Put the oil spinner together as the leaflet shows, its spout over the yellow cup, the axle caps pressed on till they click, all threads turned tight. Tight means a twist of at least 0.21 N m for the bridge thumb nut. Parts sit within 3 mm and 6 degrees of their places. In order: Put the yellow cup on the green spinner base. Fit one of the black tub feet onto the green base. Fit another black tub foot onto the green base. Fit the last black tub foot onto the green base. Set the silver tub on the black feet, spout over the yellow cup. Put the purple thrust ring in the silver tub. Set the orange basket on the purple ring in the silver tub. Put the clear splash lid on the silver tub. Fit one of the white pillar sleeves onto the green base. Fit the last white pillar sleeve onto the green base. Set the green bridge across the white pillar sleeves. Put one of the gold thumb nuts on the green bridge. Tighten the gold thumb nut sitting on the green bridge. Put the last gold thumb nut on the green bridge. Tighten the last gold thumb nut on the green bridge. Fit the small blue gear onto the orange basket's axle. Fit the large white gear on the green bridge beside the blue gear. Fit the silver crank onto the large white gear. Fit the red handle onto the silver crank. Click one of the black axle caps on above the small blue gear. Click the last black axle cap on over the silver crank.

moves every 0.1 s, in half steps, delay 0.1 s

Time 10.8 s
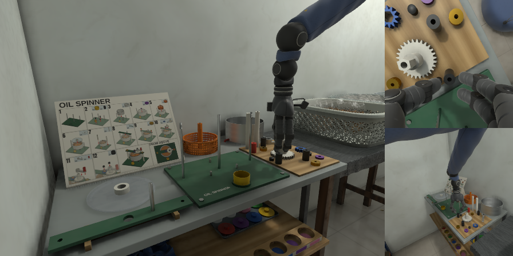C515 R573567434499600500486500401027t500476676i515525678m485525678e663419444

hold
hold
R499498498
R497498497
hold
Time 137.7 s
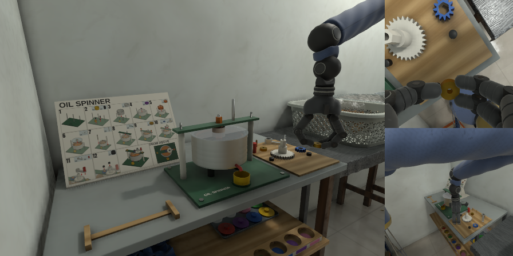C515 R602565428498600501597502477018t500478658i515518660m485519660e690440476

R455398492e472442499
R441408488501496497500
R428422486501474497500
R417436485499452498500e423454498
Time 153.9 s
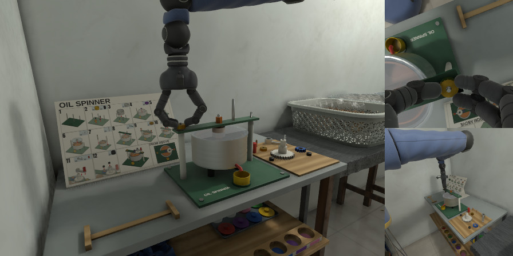C515 R486540410499600500400499503017t500477658i515517661m485517660e586433448

R501500497500552500500t500499500i500501500m500501500e497490497
R501498497502520499500t500498500i500502500m500503500
R501494497500494500500t500497500i500504500m500504500e497506499
R501494497500472500500t500496500i500505500m500505500
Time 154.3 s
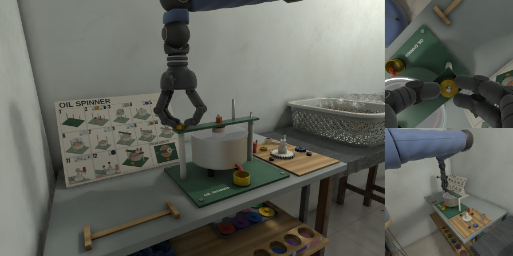C515 R486540410499600500405499532020t500476658i515518661m485518660e585432448

R499494498500456500500i500506500m500506500
R499496496500434500500t500500501
R501496496500414500500
R501496496500404500500m500501500e492472490
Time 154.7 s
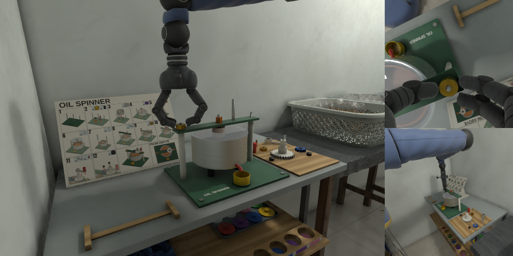C515 R486539410499600499401499483029t500473659i515525661m485525660e585430447

R501496497501400502500
R501498497501400502500
R500498500500402500500e492470488
R499498498500402500500
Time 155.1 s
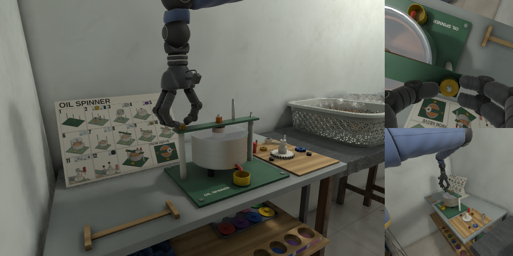C515 R486540410499600500438499421028t500474659i515525661m485525660e585422445

R499496496501400502500
R503498495500398500500e494470487
R501496497500398500500
R499496498501398502500
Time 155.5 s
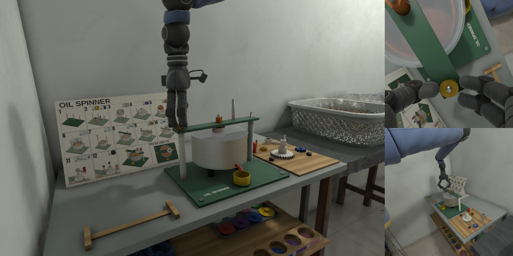C515 R486539410499600500499500400028t500474659i515525661m485525660e584417444

R499496498501398502500e492466484
R501496497500398500500
R501496497500398500500
R501498497501398502500e488466477
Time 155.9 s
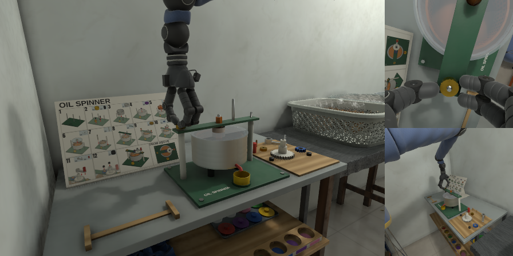C515 R486539410500600499569500427028t500474659i515525661m485525660e582409440

R501496497501398502500
R501496497501396502500
R501498497500394500500e486464471
R499498498500394500500
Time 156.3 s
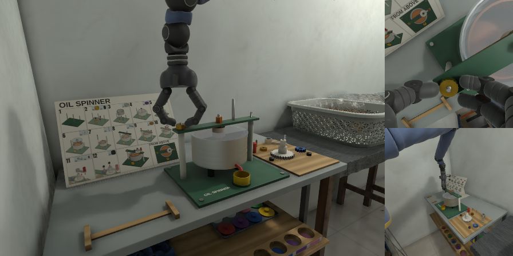C515 R486539410499600500600501496028t500474659i515525661m485525660e581400435

R499496498501392502500
R501496497501392502500
R501496497500394500500e482464459
R501496497500394500500
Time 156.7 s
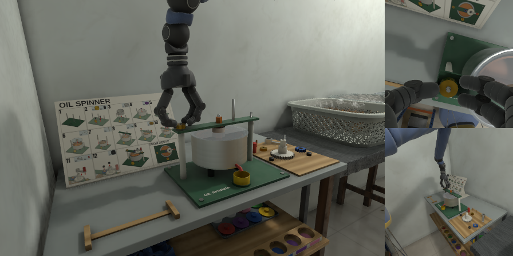C515 R486539410499600500573501569028t500474659i515525661m485525660e578391428

R501498496500392500500
R499498496501392502500
R499496498501396502500e481470456
R501496497500402500500
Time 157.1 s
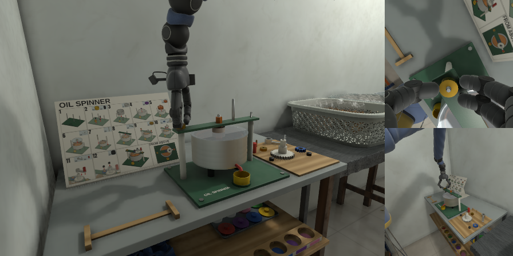C515 R486539410499600500501500600028t500474659i515525661m485525660e574383418

R501498497500412500500t500505500i500494500m500495500e489494480
R501502497500434500500e497512503
R502504499500458500500t500505500m500495500
R500504500500482500500t500498500i500494500m500495500
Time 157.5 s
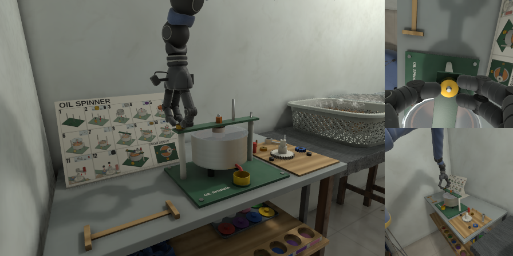C515 R486540410499600500446500584021t500477659i515520661m485521660e573379413

Ri500494500m500495500
Rt500498500i500494500m500495500
Rt500501500i500499499m500498500
Rt500505498i500497498m500499499e499514511
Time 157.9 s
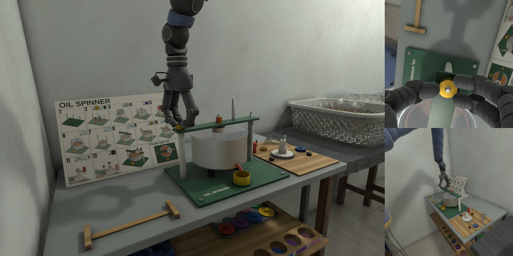C515 R486540410499600500442500582019t500475659i515516661m485516660e572379413

R503500495500510500500t500508497i500495497m500497498
R501500497500522500500t500509496i500493496m500494496e504524526
R501500497500536500500
R501500497500554500500t500509497i500491496m500492497
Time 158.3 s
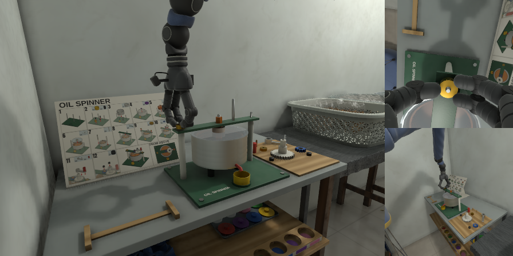C515 R486540410499600500451500587018t500477658i515516661m485517660e573381415

R501500497500580500500
R501500497500602500500
R501500497500610500500
R501502497499610498500
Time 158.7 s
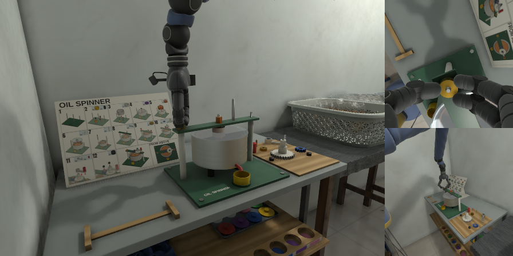C515 R486540410499600500510501600017t500477658i515516661m485517661e576387423

R499502496499610498500
R499502496500610500500
R499502496500610500500e506548530
R499502498499608498500
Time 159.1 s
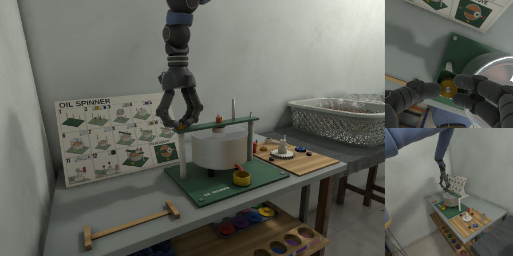C515 R486540410499600500578501562017t500477659i515516661m485517661e580396432

R499502496499606498500
R499502498500606500500
R499502498500606500500
R499502498499606498500e502546518
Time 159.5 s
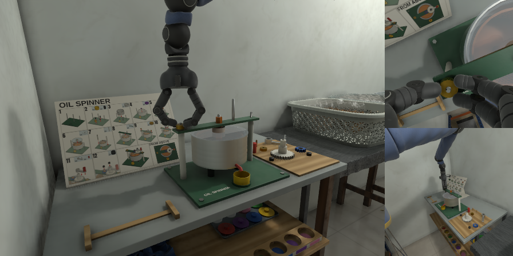C515 R486540410499600500600501490017t500477659i515517661m485517661e582405438

R499502498499606498500
R499502498502606499500
R499502498500606500500
R499502498500604500500e502544514
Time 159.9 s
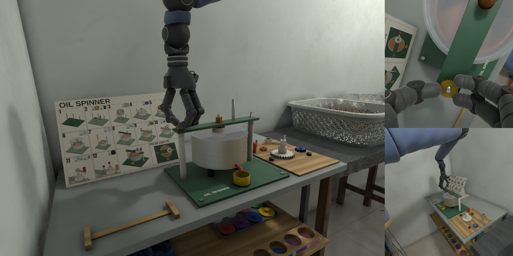C515 R486540410499600500565501424017t500477659i515517661m485517661e583413442

R499502498500604500500m500491495
R499502498499606498500
R500502500499604498500e498542507
R500502500500602500500
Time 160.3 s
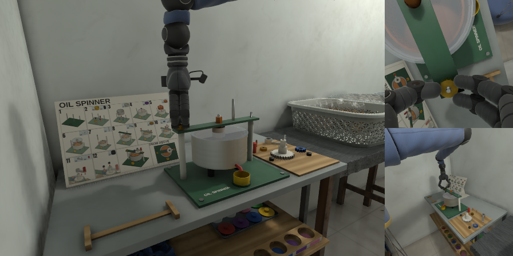C515 R486540410499600499494499400017t500477658i515517661m485517661e584422445

R499502498502602499500
R500502500500602500500e503536508
R499502498500602500500
R502502499500602500500
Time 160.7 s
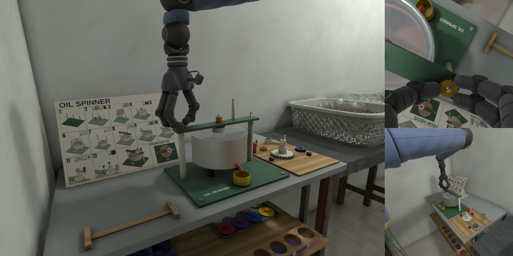C515 R486540410499600500429499430017t500477658i515517661m485517661e585428447

R502502499499600498500
R501502497499600498500e496530499
R501502497500602500500
R501502497500588500500t500504499i500495498m500496498e501518502
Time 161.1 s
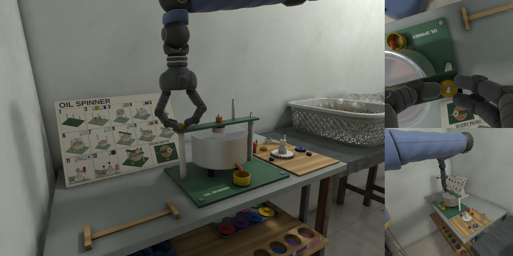C515 R486540410499600500400499495017t500477658i515516661m485517661e585435448

R501502497500564500500t500500499i500499500m500499500e497494497
R501500497502534499500t500498500i500502500m500502500
R501496497500506500500t500497500i500503500m500503500
R501494497500482500500t500496500i500505500m500505500e497506499
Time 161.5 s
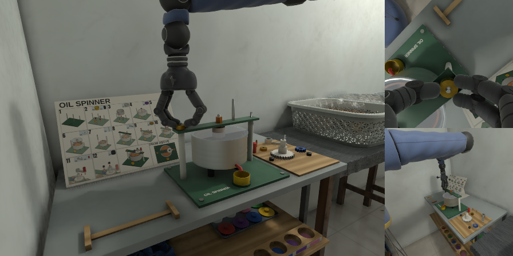C515 R486540410499600500405499533019t500476658i515517661m485518661e586434448

R501494497500462500500t500495501i500508500m500507500
R501496497500442500500t500498500i500506499
R501496497500420500500t500501500m500503499
R501496497502406499500i500501499e493476492
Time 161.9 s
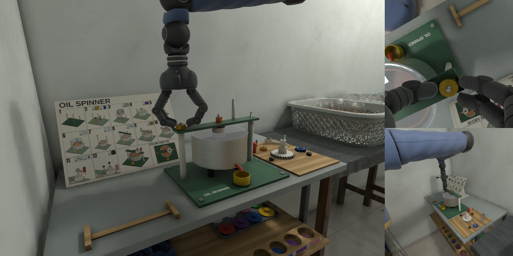C515 R486540410499600499400499499030t500472659i515524661m485524661e586433448

R499496496500402500500t500502500
R499496496500402500500e496474493
R501498497501402502500
R501498497501402502500e495470491
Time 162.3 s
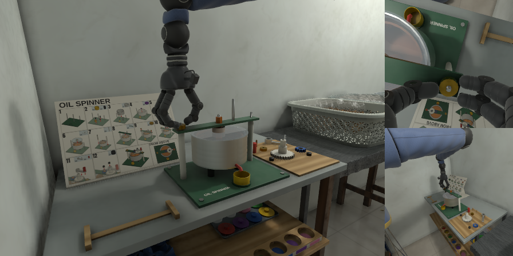C515 R486540410499600500426499433028t500474658i515525660m485524660e585428447

R501498497500402500500
R501496497500402500500
R499496498500402500500e494470487
R499498498500400500500
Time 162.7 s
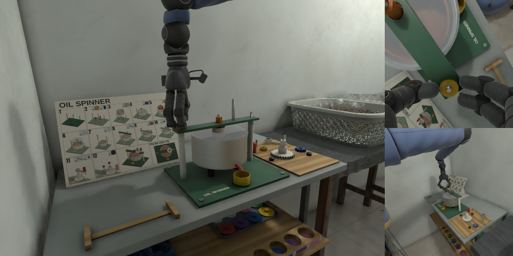C515 R486540410499600499499499400028t500474658i515525660m485524660e584419444

R501496497501398502500
R501496496501396502500e493466485
R501496497501398502500
R499498498500398500500
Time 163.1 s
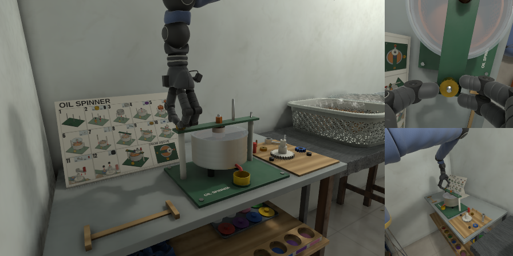C515 R486539410499600500562500421028t500474658i515525660m485524660e583413442

R501498497500398500500e488466477
R501496497501398502500
R501496496501396502500
R501496497500396500500
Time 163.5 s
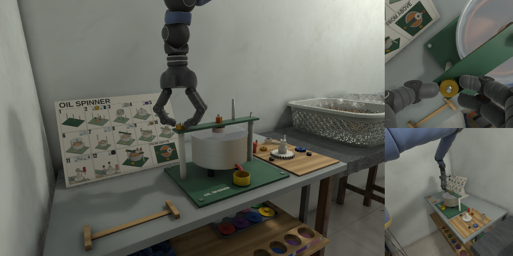C515 R486540410499600500599501486028t500474658i515525660m485524660e582404437

R499496498500396500500e483462468
R499498498501396502500
R501496497501394502500
R501496497500392500500
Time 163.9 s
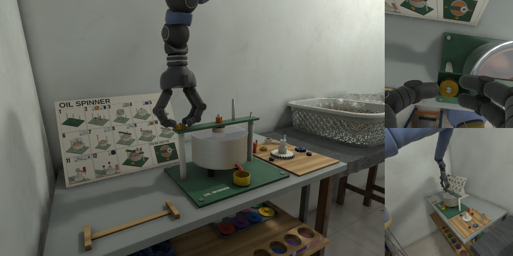C515 R486540410499600500580501560028t500474658i515525660m485524660e579395431

R501496497500392500500e482464459
R499498498501394502500
R501498497501394502500
R501496497500392500500
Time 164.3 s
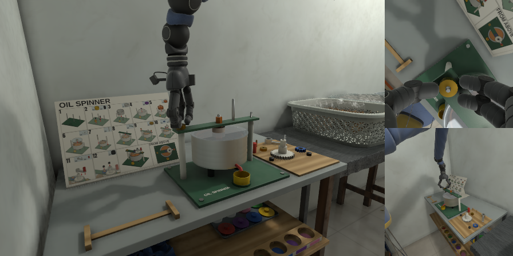C515 R486540410499600500513500599028t500474658i515525660m485524660e576387423

R501496497500396500500t500503500i500497500m500497500
R499500496500420500500t500505500i500495500m500495500
R499504498500448500500i500495500
R499504498500474500500t500499500i500495500m500495500
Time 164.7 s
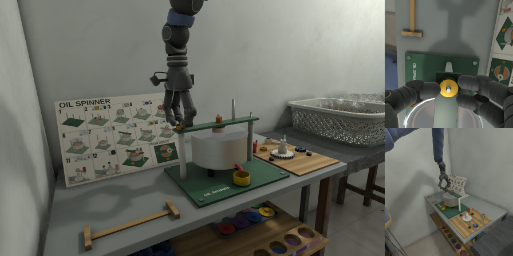C515 R486540410500600500449500586022t500477658i515522660m485521660e573380414

Ri500495500m500495500
Ri500495500m500495500
Ri500495500m500501500
Rt500502499i500499499m500499499
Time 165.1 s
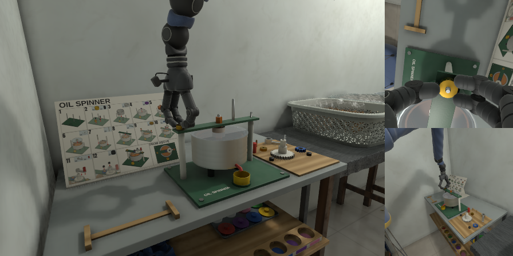C515 R486540410500600500442500582019t500475658i515516660m485517660e572380413

R503500495500508500500t500508498i500496498m500496498e502518518
R503500497500516500500t500512495i500492495m500491496e507524529
R501500497500530500500t500512495i500490495m500490496
R501500497500548500500t500513494i500489494m500489495
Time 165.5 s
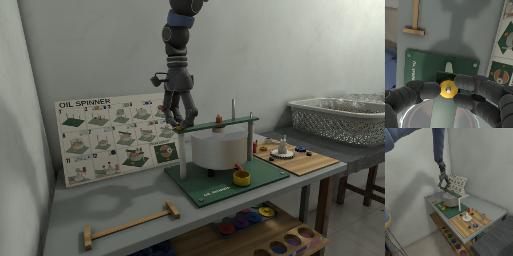C515 R486540410499600500452500588018t500477658i515517660m485518660e573382417

R501500497500574500500
R501500497500596500500m500489494
R501500497500606500500
R501500497500610500500
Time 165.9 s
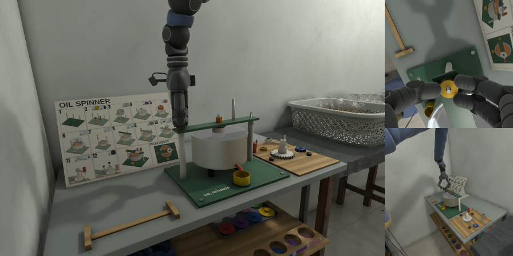C515 R486540410499600500514501599018t500477658i515517661m485518660e577389425

R499500498500610500500
R499500498500610500500
R499500498499608498500e506548530
R499500498499606498500
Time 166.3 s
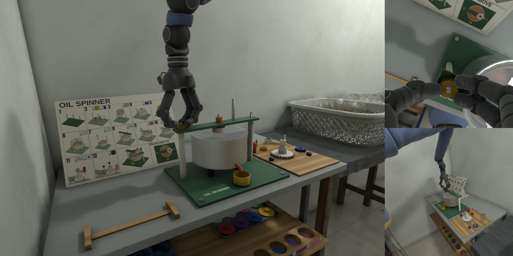C515 R486540410499600500575501567018t500477658i515517661m485518660e579396432

R499500498502606499500
R499500498500606500500
R499500498500604500500e503548522
R499500498499604498500
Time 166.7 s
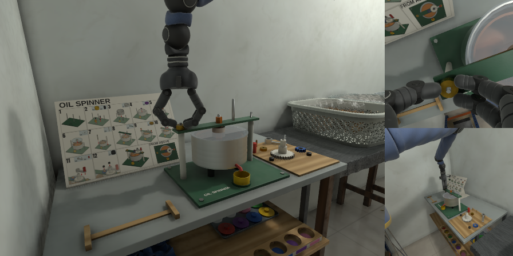C515 R486540410499600500600501495018t500477658i515517661m485518660e582405438

R499500498499604498500
R499500498500604500500e504546518
R499500498500604500500
R499500498500604500500
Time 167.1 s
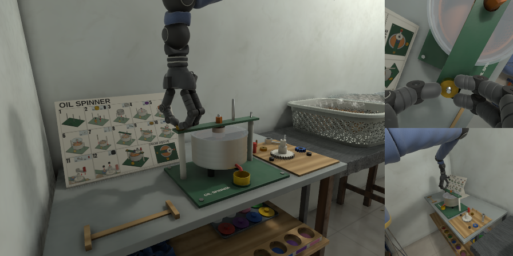C515 R486540410499600500569501428018t500477658i515517661m485518660e583413442

R499500498500604500500e502542512
R499500498500604500500
R499500498499604498500
R499500498499602498500e501542508
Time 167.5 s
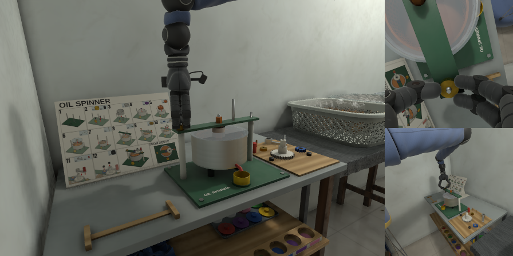C515 R486540410499600500500500400018t500477658i515517661m485518660e584421445

R499500498500600500500
R499500498500600500500e503536508
R499500498500600500500
R499500498500600500500
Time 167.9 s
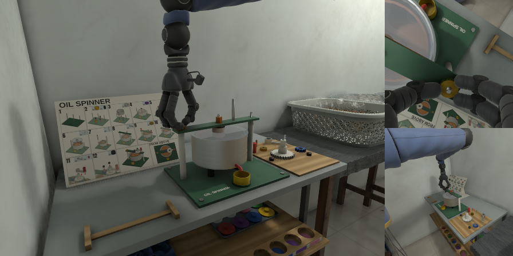C515 R486540410499600500432499426018t500477658i515517661m485518660e585428447

R499500498500600500500e499534503
R499500498499600498500
R499500498500598500500
R501500497500592500500t500508496i500492495m500492496e501520502
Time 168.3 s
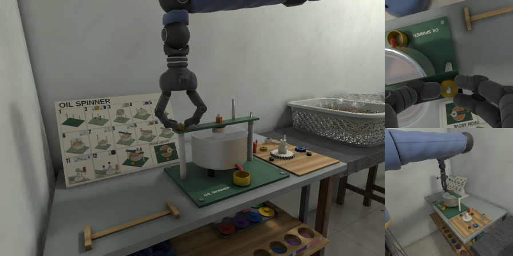C515 R486540410499600500400499491018t500477658i515517661m485518660e585435448

R501500497500570500500t500502499i500498499m500498499e497494497
R501500497500540500500t500499500i500501500m500501500e494484494
R501496497500510500500t500497500i500503500m500503500
R501492497500486500500t500496500i500504500m500504500e497506499
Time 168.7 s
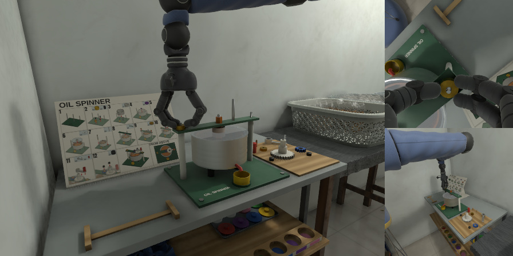C515 R486540410499600500406499533020t500476658i515518661m485519660e586434448

R499494498500466500500t500495500i500505500m500505500
R499496498500448500500t500499500i500506500m500505500
R501496496500426500500i500504500m500503500
R501496496500408500500e493476492
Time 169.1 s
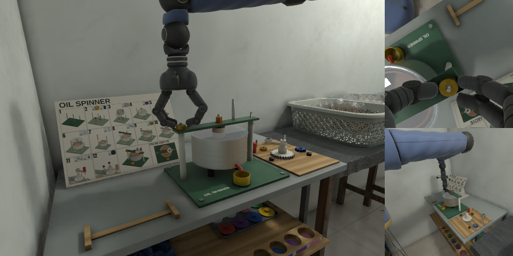C515 R486540410499600499400499504029t500473658i515523661m485524660e586434448

R501496496501402502500t500501501
R501496497501402502500
R499496498500402500500e496476493
R499498498500402500500
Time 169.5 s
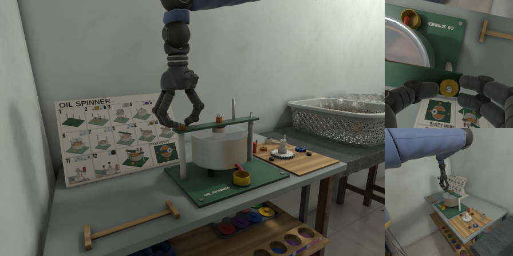C515 R486540410499600500422499437028t500474659i515525661m485524660e585428447

R499496498500402500500e492468488
R501498497501402502500
R501496496501402502500
R501498497500400500500e491470486
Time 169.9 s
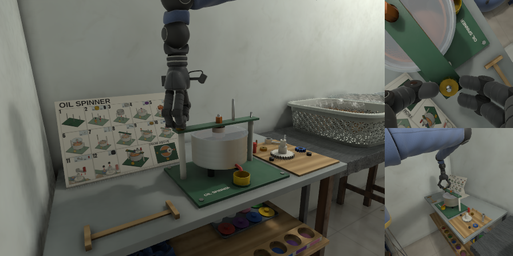C515 R486540410499600500485499401028t500474659i515525661m485524660e584421445

R501498497500398500500
R499496498501398502500
R501498496501398502500e492464482
R501496497500398500500
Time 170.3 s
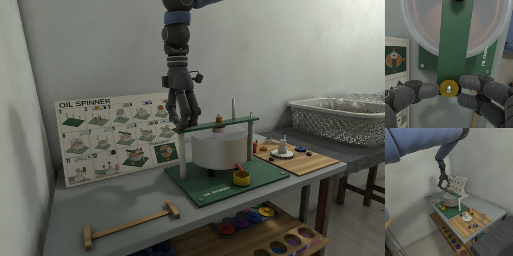C515 R486540410499600500557500418028t500474659i515525661m485524660e583414443

R501496497500398500500
R499496498501398502500
R501496497501396502500
R501496497500396500500e487462473
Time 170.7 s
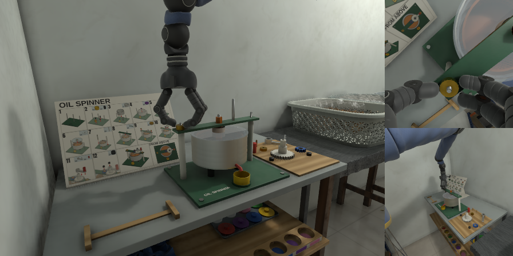C515 R486540410499600500598501480028t500474659i515525661m485524660e582405438

R499496498500396500500
R499498496501396502500
R501498497501394502500e487464468
R501496497501392502500
